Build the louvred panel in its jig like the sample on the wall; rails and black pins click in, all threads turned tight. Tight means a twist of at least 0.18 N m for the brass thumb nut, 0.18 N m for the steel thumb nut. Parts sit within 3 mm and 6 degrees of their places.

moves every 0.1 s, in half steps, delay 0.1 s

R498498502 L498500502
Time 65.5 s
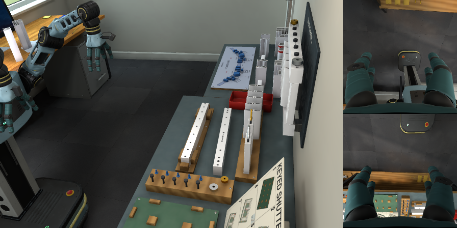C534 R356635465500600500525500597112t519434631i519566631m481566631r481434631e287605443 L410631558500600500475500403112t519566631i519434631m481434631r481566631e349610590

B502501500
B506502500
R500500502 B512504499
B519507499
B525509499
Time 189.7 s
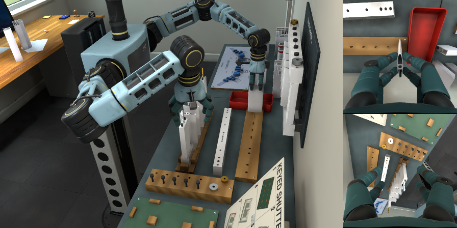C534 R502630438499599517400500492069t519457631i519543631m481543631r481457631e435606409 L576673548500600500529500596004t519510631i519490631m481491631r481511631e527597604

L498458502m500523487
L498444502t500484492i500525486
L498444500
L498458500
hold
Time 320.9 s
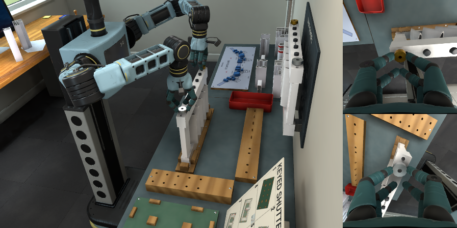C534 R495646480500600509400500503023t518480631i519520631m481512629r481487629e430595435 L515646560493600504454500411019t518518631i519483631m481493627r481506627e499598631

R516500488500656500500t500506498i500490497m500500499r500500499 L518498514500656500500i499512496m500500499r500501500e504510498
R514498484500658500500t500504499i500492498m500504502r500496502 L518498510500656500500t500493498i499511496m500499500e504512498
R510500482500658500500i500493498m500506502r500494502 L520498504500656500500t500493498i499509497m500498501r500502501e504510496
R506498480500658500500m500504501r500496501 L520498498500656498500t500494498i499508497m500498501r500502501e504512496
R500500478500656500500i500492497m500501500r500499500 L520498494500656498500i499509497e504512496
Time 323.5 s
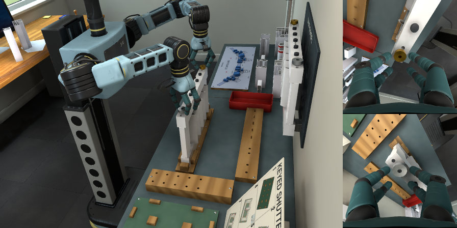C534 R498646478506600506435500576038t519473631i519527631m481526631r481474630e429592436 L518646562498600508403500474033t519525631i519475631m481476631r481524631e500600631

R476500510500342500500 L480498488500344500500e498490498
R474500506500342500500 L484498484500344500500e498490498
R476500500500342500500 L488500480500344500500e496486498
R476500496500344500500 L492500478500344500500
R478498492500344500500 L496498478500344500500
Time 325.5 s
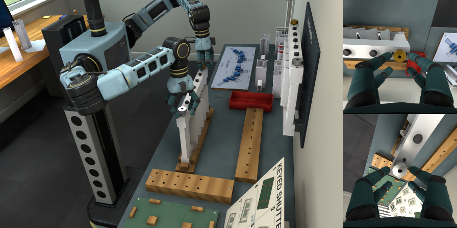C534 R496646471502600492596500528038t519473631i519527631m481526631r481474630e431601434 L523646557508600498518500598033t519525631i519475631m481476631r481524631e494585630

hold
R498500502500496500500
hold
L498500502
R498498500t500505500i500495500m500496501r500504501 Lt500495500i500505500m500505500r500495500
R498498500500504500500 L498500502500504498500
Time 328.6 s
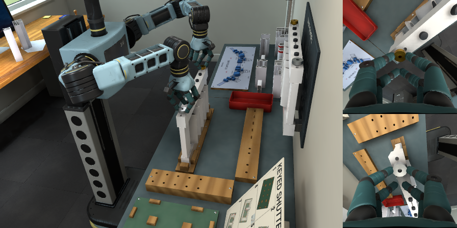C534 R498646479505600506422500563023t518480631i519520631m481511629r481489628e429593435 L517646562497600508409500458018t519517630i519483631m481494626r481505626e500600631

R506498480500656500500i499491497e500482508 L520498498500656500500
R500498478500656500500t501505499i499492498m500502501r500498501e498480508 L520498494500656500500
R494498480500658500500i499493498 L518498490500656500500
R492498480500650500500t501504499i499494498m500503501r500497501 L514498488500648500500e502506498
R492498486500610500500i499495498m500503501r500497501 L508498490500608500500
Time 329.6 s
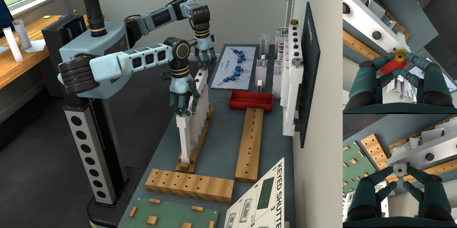C534 R498646472507600495562500578024t519480631i519520631m481515630r481485630e428588437 L523646559508600504456500590018t519517630i519483631m481494626r481505626e501603631

Rt500503500i500496499m500499500r500501500 Lt500493498i500512496m500505498r500495498
R498498502500496500500t500499500i500501500m500501500r500499500 L498498504500496500500t500501500i500501500m500499500r500499500
R498498504500488500500t500497500i500503500m500504501r500496501 L496498504500488500500t500502500i500498500m500498500r500502500
R500498504500478500500t500496500i500504500m500506501r500494501 L496498506500478500500t500504500i500496500m500496500r500504500
R502500508500450500500t500493500i500506500m500511501r500489501 L494498508500450500500t500506500i500494499m500491501r500511501
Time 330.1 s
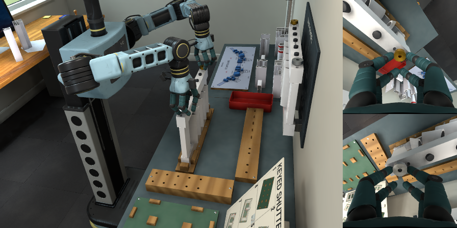C534 R498646472507600496560500580028t519478631i519522632m481515630r481485630e428588437 L523646560507600504453500588022t519519630i519481631m481492627r481507627e501603631

R504500514500412500500t500496500i500504500m500510501r500490501 L490498512500412500500i500494500m500488503r500513503
R502500520500376498500 L484498512500376500500t499502501i500497500m500488504r500513504
R500498522500356498500m500504500r500496500e504516496 L478500512500356500500t499501501m500491503r500509503e498488498
R496498522500348498500e504514496 L476500508500348500500m500494502r500506502
R492498522500344500500m500502500 L476500504500344500500
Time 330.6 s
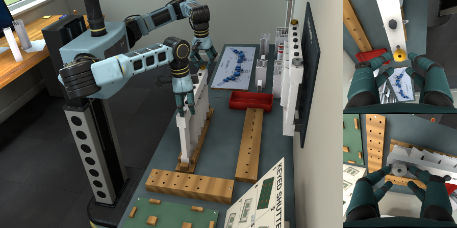C534 R499646476508600501494500600037t519474632i519527632m481525631r481475631e429590436 L521646562503600508407500538033t518524631i519475631m481478630r481522631e500602631

R488498522500344500500m500501500r500499500 L476498500500344500500
R484500520500344500500 L476498496500344500500
R480500514500344500500 L478498492500344500500m500499500r500501500
R478500510500344500500e506514498 L480500488500342500500e498488500
R476498506500342500500e504512498 L484500484500342500500e496484500
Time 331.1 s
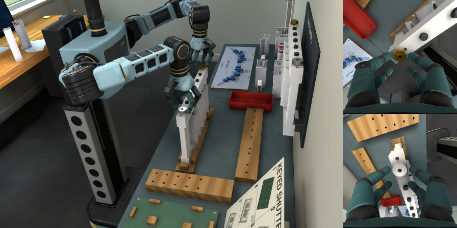C534 R497646479503600508409499541037t519474632i519527632m481526631r481474631e430594435 L516646561495600507423500436033t518525631i519475631m481476631r481524631e500600631

R474498502500342500500e506510498 L488498480500344500500e496484498
R476498496502344500500e506512498 L494498478500344500500e496486498
R478500490500344500500e504512498 L498498478500344500500e496486498
R480500486500344500500e506512498 L502500480500342500500e494486500
R484500484500344500500e506512498 L506498480500344500500e494484500
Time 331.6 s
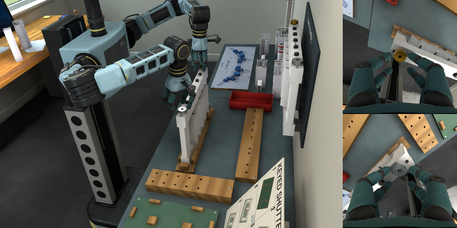C534 R492646479495600506421500438037t519474632i519527632m481526631r481474631e430596435 L515646557492600499521501402033t518525631i519475631m481476631r481524631e499597631

R486498482500344500500e506512498 L512498484498344500500e494482500
R492500480500344500500e506510500 L516498486498344500500e494480500
R498498478500344500500e506510500 L518500490498342500500
R502500478500342502500e506510500 L520500494500342500500
R506498480500342500500e504508500 L516498498500370500500
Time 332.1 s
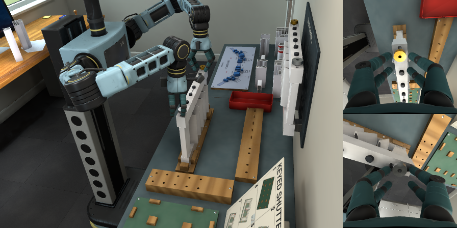C534 R491646474492600498518500402037t519474632i519527632m481526631r481474631e431599434 L518646553498600492596500474033t518525631i519475631m481476631r481524631e498593631

R510498484500342500500 L510498500500416500500
R514500486500344500500
R518500490500344500500
R520498494500344500500e504508500
R520498498500344500500e504508500
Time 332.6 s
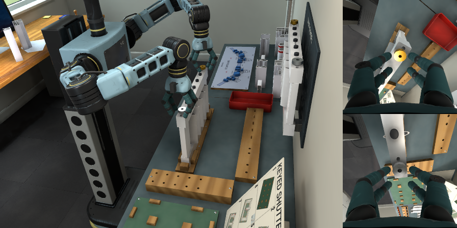C534 R494646471498600492595500470037t519474632i519527632m481526631r481474631e431601434 L520646553502600492598500521033t518525631i519475631m481476631r481524631e497591631

R516498502498370500500e502504500
R510500502498416500500
R504500502
R500498502500484500500
hold
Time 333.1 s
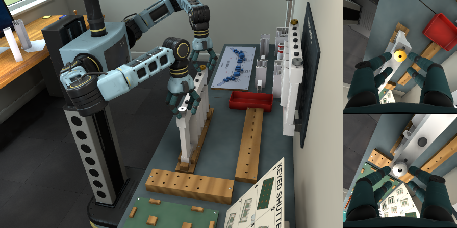C534 R497646471503600492593500537037t519474632i519527632m481526631r481474631e431602434 L520646553502600492598500521033t518525631i519475631m481476631r481524631e497591631

hold
hold
R498500500500504500500t500506499i500494499m500495500r500505500 L498500502500502500500t500495500i500505500m500505500r500495500
R498500500500510500500 L498500502500508500500
R496500500500518500500t500506500i500494500m500495500 L496498500500516500500t500495500i500505500r500495500
R494498500500532498500t500504500i500495500m500495500r500505500 L494498500500532500500t500495500i500505500m500505500r500495500
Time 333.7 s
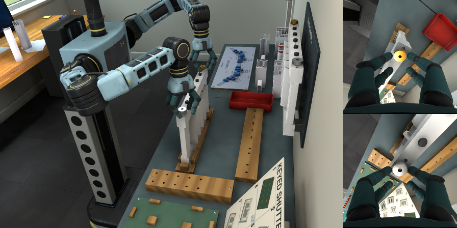C534 R496646471503600492593500537029t519478631i519523631m481523631r481477631e431602434 L520646553501600492598500520027t518521631i519478631m481478631r481521631e497591631

R488498500500566498500t500503499i500494499m500494499r500505499 L488498502500568500500t500496499i500506499m500506499r500494499
R484498500500600500500t500509496i500485494m500486495r500514495 L482500504500606500500t500490496i500515495m500514495r500486495
R480500504500626500500t500515494i500478490m500479491r500521491e500490502 L478500508500634500500t500485493i500523489m500521490r500479490
R478498506500638500500i500478490 L478500510500648500500t500485493i500524489
R478498510500642500500t500517494i500477490m500487494r500513494 L480498514498652500500t500483494i500525489m500513494r500487494e506514498
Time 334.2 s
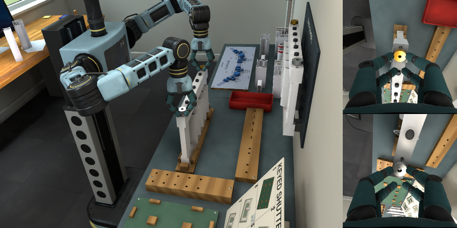C534 R494646471499600492599500489022t519480630i519519630m481510627r481490627e431601434 L518646553497600492595501470020t518518631i519481631m481492627r481508627e498593631

R480498514500644500500t500516495i500478491m500492497r500508497 L482498518498654500500
R484498518500644500500t500515495i500479491m500493497r500507497 L486498522500654500500
R486498520500646500500t500513496i500480493m500495498r500505498e502490504 L492498524500654500500t500484494m500510495r500490495
R490498522500646500500t500511496i500483494m500497499r500503499e502488504 L496498524500654500500t500486495i500521491m500508496r500492496
R494498522500646500500t500510497i500485495m500499500r500501500e500486504 L502498524500654500500t500488496i500519493m500505498r500495498
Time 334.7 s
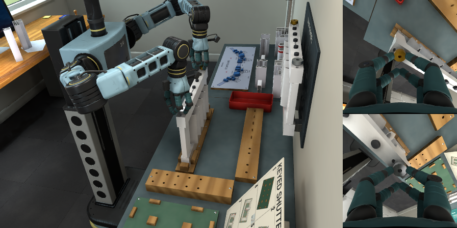C534 R491646473493600496546500411022t518481630i519519630m481506626r481494626e431600434 L515646557491600499520500402019t518517631i519482631m481494627r481505627e499597631

R500498522500644500500t500508498i500487496m500502501r500498501 L506498522500654500500t500489496i500517493m500504498r500496498
R504498522500644500500t500507498i500489496m500503501r500497501 L510498522500654500500t500490497i500516494m500502499r500497499
R508498520500644500500t500506498i500491497m500504501r500496501 L514498518500654500500i500515495m500501499r500498499e504512498
R510498518500644500500t500505499i500492498m500505502r500496502 L516498514500646500500t500491497i500514495m500501500r500499500e502506498
R514498516500646500500 L512498508500608500500m500501500
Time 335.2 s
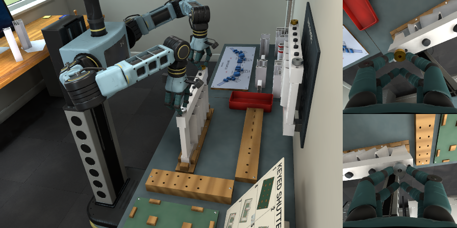C534 R491646478493600504449500414023t518481631i519520631m481509628r481491627e431598434 L516646561494600507424500435020t519518631i519482631m481493627r481506627e500600631

R516498512500646500500t500507498i500489497m500499500r500501500 Lt500492497i500512496m500500501r500501500
R518498508500646500500e498484504 Lt500493498i500510496m500499500r500501500
R518498504500644500500t500506498i500490497m500499499r500501499e496482504 Lt500494498i500509497m500498500r500502500
R518498498500644500500i500491497m500502500r500498500e496482504 Lt499495499m500498501r500503501
R518498494500644500500t500504499i500493498m500504501r500496501e498486504 Lr500502501
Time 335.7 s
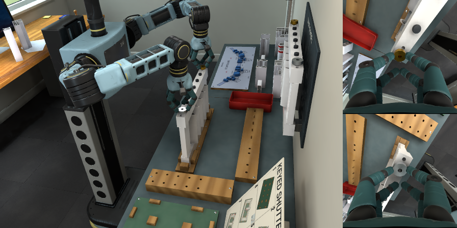C534 R495646480499600508400500497023t518481631i519520631m481510628r481490628e430595435 L518646562498600509403500477019t519517631i519482631m481492628r481508628e500600631

R516498492500644500500m500503501r500497501e498486504 Lt499492498i501512496m500502500r500498500
R514498490500638500500t501507498i499489497m500498500r500502500e496484504 Li501512496m500503499r500497499
R508498492500600498500t501509497i499485495m500494498r500506498 Lt500493497i501511496m500501499r500499499
R504498496500558500500t501510497i499485495m500493498 Lt500495498i501508497m500498500r500502500
R500498498t500509497i499487495m500497498r500503498 Lt500496498i501506498m500496501r500505501
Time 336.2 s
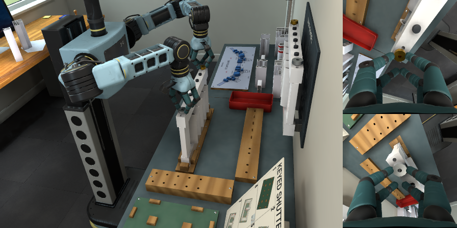C534 R498646478506600506438499579023t518480631i519520631m481511628r481489628e429592435 L518646562498600509403500477019t519517631i519482631m481492628r481507628e500600631

Rt500507498i499489497m500502501r500498501 Li501508498m500497501r500503501
Rt500505499i499492498m500505502r500495502 Lt500492498i501512496m500503499r500497499
Rt501504499i499493498m500506502r500494502 Lt500488496i501518493m500510496r500490496
Rt500502499i500496499m500502500r500498500 Lt500494498i500509497m500505498r500495498
R498498502500496500500t500501500i500499500m500497499r500503499 Lt500501500i500499500m500497501r500503501
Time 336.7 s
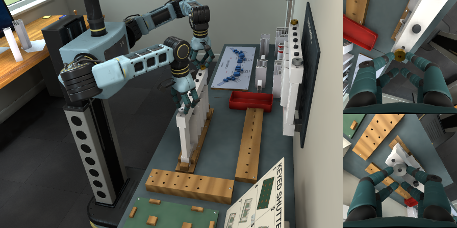C534 R499646478507600505447499585024t518480631i519520631m481511629r481489628e429592436 L518646562498600509403500477019t519517631i519482631m481492628r481507627e500600631

R498498504500488500500t500498500i500502500m500498499r500502499 Lt500503500i500497500m500494502r500507502
R496500504500478500500t500496500i500504500m500501499r500499499 Lt500505500i500495500m500492501r500508501
R494500506500454498500t500492500i500507500m500511501r500490501 Lt500508500i500492500m500487502r500512502
R488500510500422498500t500494499m500513502r500487502 Lt500506500i500494500m500488502r500512502
R484498510500394500500t500497500i500503500m500513503r500488503 Li500497500m500490502r500510502
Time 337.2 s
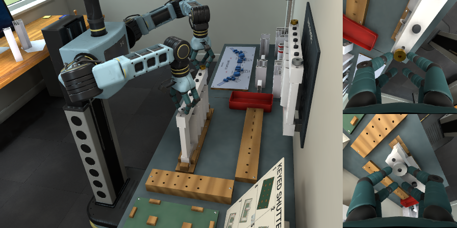C534 R498646478506600506438499578032t518476631i519524632m481513628r481487628e429593435 L518646562498600509403500477029t519523631i519477631m481485629r481514629e500600631

R482498510500378500500r500491502 Lm500493501r500507501
R480498508500370500500m500505501e506508500 Lt499500500r500504501
R480500506500368500500m500503501
R482498502500388500500r500498501
R488498502500428500500 L498498502r500501500
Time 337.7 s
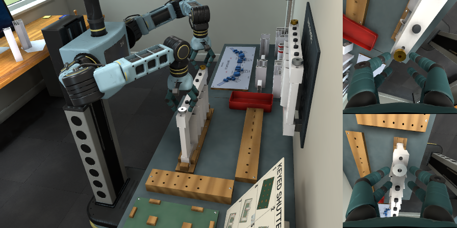C534 R495646480500600509400499509039t518472631i519527632m481525631r481474630e430595435 L518646562498600509403500477036t519526631i519474631m481475631r481525631e500600631

Rm500501500
Lr500501500
hold
hold
R498500500t500506500i500493500m500494500r500506500
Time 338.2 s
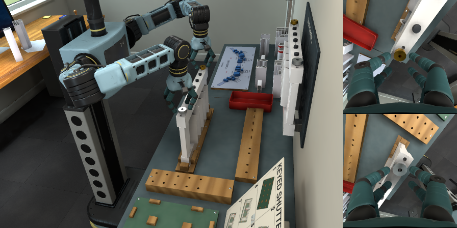C534 R494646480497600508403499477039t518472631i519527632m481527631r481473631e430596435 L518646562498600509403500477036t518526631i519474631m481474631r481526631e500600631

Rt500512500i500488500m500488500r500512500
Rt500505500i500496500m500496500r500503500
Rt500508497i500486495m500487496r500513496
R498498502500502498500t500517492i500472486m500475488r500526487
Rt500527486i500459475m500463477r500538476
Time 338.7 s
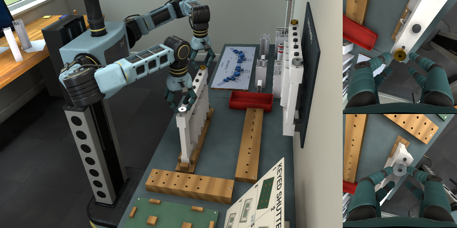C534 R494646480497600508403499478025t518480631i519520631m481516630r481484630e430596435 L518646562498600509403500477036t518526631i519474631m481474631r481526631e500600631

Ri500460475m500470480r500530480
R498498502500502500500t500528486i500458473m500475483r500525483
R498498502500504500500r500524484
R498498502500510500500m500476484
R500496502500518500500
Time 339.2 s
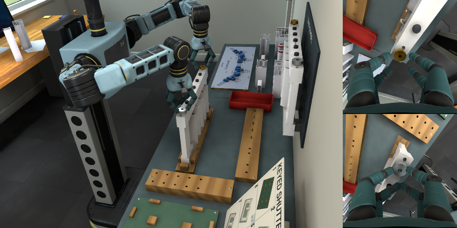C534 R494646480498600509402500480022t518481630i519519631m481505625r481495625e430596435 L518646562498600509403500477036t518526631i519474631m481474631r481526631e500600631

R502496502500526500500
R504498502498530500500
R504498502498534500500
R502498500498534498500
R502496500500534498500
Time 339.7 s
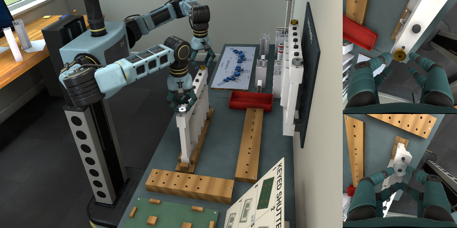C534 R495646480499600508400499498021t518482630i519519631m481505626r481495625e430596435 L518646562498600509403500477036t518526631i519474631m481474631r481526631e500600631

R502496500500534498500
R504498500500536500500
R504498500500536500500
R504498500500536500500
R504498500500536500500
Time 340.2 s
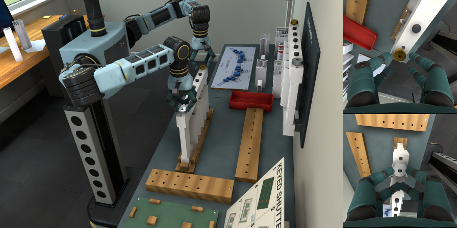C534 R496646480501600508402500522021t517482630i519519631m481505626r481495625e430595435 L518646562498600509403500477036t518526631i519474631m481474631r481526631e500600631

R502498500500534500500
R502498500500528500500e500490504
R500498500500522500500
R500498500500516500500
R500498500500514498500
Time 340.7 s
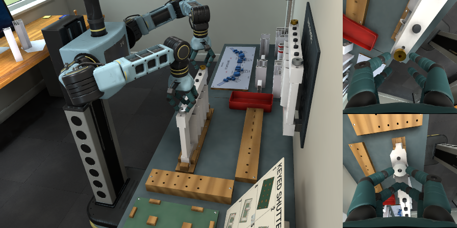C534 R497646479503600508409499540021t517482630i519519631m481505626r481495625e430594435 L518646562498600509403500477036t518526631i519474631m481474631r481526631e500600631

R500498500498514498500t502526487i499459473
R500498500498514500500
R500498500500512500500
R500498500500512500500
R500498500500512500500
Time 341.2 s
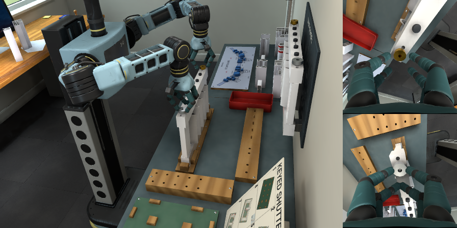C534 R497646479504600508412500548021t518482630i519519631m481505626r481495625e430594435 L518646562498600509403500477036t518526631i519474631m481474631r481526631e500600631

R500498500500514500500
R500498500500514500500
R500498500500514500500
R500498500500514500500
R500498500500514500500
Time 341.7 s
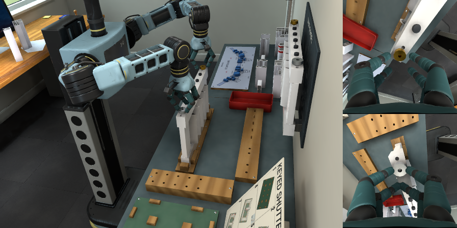C534 R497646479504600507416499554021t518482630i519519631m481505626r481495625e430594435 L518646562498600509403500477036t518526631i519474631m481474631r481526631e500600631

R500498500500514500500
R500498500500514500500
R500498500498514498500
R500498500498514498500
R500498500500514500500
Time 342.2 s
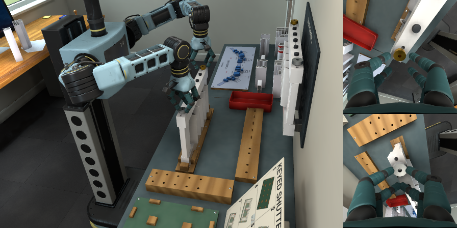C534 R498646479505600507421500561021t518482630i519519631m481505626r481495625e430594435 L518646562498600509403500477036t518526631i519474631m481474631r481526631e500600631

R500498500500514500500
R500498500500514500500
R500498500500514500500
R498498500500514500500
R498498502500498500500
